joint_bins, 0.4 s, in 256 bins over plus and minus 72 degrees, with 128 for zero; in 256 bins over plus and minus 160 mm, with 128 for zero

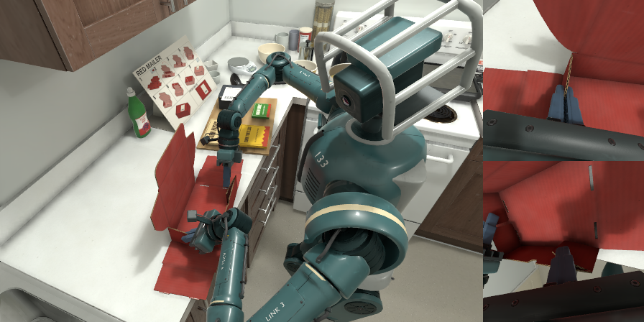R joints 96 44 -104 116 101 -54 64, 390 -65 74, -2 45 -89, 5 -89 -45, 0. L joints 58 48 -83 132 15 -82 82, 454 141 46, 76 -5 -65, -7 -100 1, 3. Torso joints 443. Base. Camera 170 554 788, 19 -70 -69, -97 -23 -3

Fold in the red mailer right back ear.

125 145 137 116 150 121 95 0 128 128 128 128 128 128 128 13 129 128 128 128
